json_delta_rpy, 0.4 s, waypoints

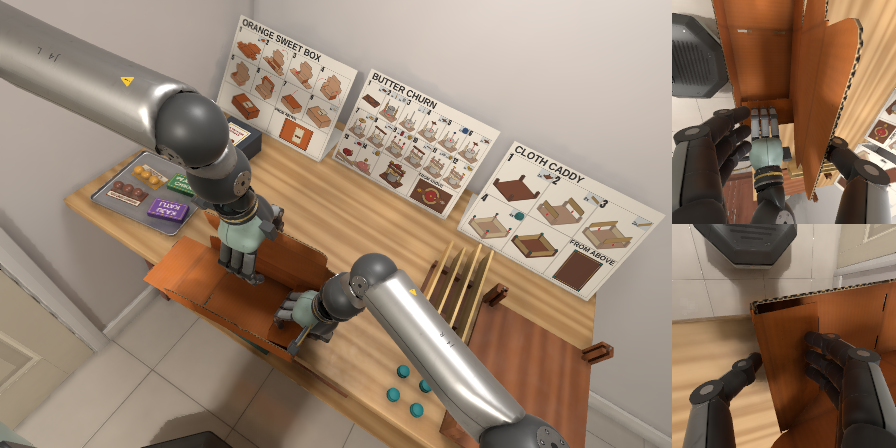R 492 -16 63, -1 27 -96, -5 96 27, 47, tips 0 -33 145, 23 31 147, 0 31 147, -23 32 147. L 497 92 260, 24 -13 -96, 97 5 24, 77, tips 0 49 145, 23 -46 147, 0 -46 147, -23 -46 147. Base. Camera 210 -106 828, 59 17 -79, 50 -85 19

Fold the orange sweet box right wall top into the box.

{"right": {"position": {"x": -0.5, "y": 1.9, "z": -24.3}, "rotation": {"roll": -13.2, "pitch": -0.7, "yaw": 0.3}, "grip": 0.21, "thumb": {"thumb_x": 0.0, "thumb_y": 7.5, "thumb_z": -1.0}, "index": {"index_x": 0.0, "index_y": -2.6, "index_z": 0.0}, "middle": {"middle_x": 0.0, "middle_y": -3.6, "middle_z": -0.5}, "ring": {"ring_x": 0.0, "ring_y": -3.5, "ring_z": -0.1}}, "left": {"position": {"x": 0.2, "y": 1.5, "z": -0.4}, "rotation": {"roll": 0.0, "pitch": 0.0, "yaw": -0.1}, "grip": 0.59, "thumb": {"thumb_x": 0.0, "thumb_y": -1.3, "thumb_z": 0.0}, "index": {"index_x": 0.0, "index_y": -0.4, "index_z": 0.0}, "middle": {"middle_x": 0.0, "middle_y": -0.3, "middle_z": 0.0}, "ring": {"ring_x": 0.0, "ring_y": -0.3, "ring_z": 0.0}}, "base": {"forward": 0.1, "left": 0.1, "turn_left": 0.0}}
